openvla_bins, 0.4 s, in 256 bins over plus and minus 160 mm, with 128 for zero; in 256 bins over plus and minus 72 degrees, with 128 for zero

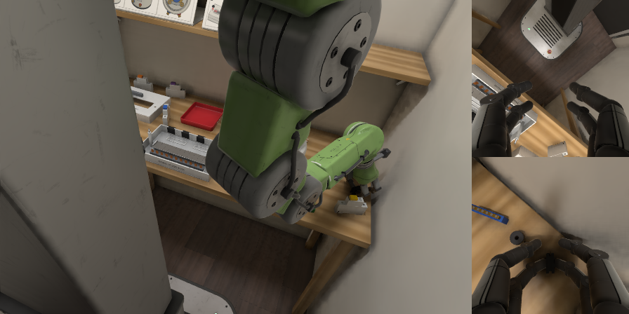R 404 96 881, 33 56 76, 39 65 -65, 25, tips 19 -21 146, 18 20 147, -18 11 145, -18 -12 145. L -302 15 717, -8 73 68, -91 23 -35, 58, tips 18 37 146, 18 -37 147, -18 -37 146, -18 37 147. Base. Camera 1442, 8 -73 -68

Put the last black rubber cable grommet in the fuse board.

119 93 117 129 129 129 52 128 128 128 128 128 128 128 128 128 128 128 128 128 128 128 128 128 128 118 128 128 128 128 128 128 128 128 128 128 128 128 128 128 128
